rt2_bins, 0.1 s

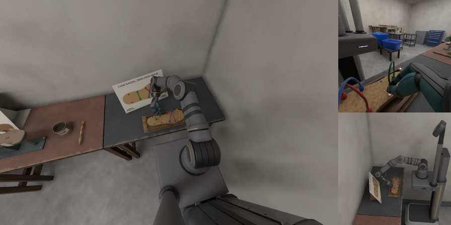R 403 114 67, -58 -33 -74, -49 87 0, 0, tips 13 31 105, 14 42 105, 6 37 56. Base. Camera 6 143 740, 49 -12 -86, -24 -97 0

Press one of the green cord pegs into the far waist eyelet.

0 128 128 127 128 128 128 255 128 128 128 128 128 128 128 128 128 128 128 128
